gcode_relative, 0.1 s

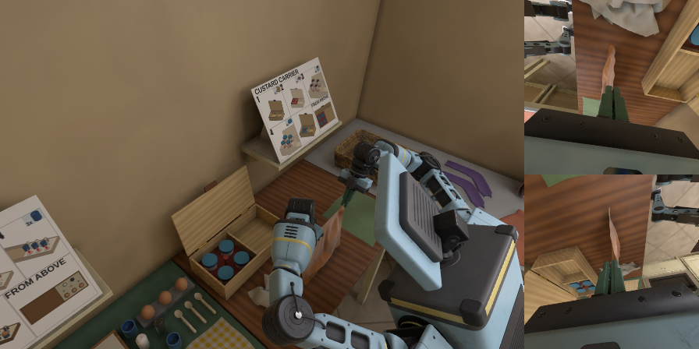R 486 -136 247, 0 40 -92, -100 0 0, 2. L 486 112 249, 0 -28 -96, 100 0 0, 2. Base. Camera 132 733 1141, 51 -57 -65, -74 -67 0

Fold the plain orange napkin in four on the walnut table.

T1 G91 G1 X7.7 Y-0.6 Z-7.2 A0.0 B0.0 C0.0 S0.0
T2 G91 G1 X7.3 Y0.0 Z-7.6 A0.0 B0.0 C0.0 S0.0
